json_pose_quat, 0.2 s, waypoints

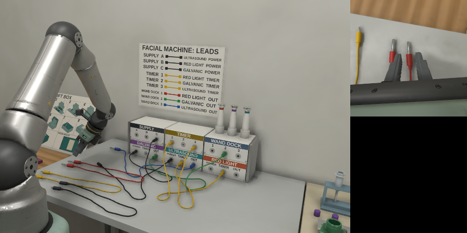R 470 295 55, -21 51 -83, 93 37 -1, 24. Base. Camera -280 -630 509, 82 51 -25, 53 -84 4
{"arm": {"position": [0.470, 0.295, 0.055], "rotation": [0.241, -0.537, -0.793, -0.159], "gripper": 0.024}, "base": [0.000, 0.000, 0.000]}

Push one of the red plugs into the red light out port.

{"arm": {"position": [0.470, 0.295, 0.039]}}
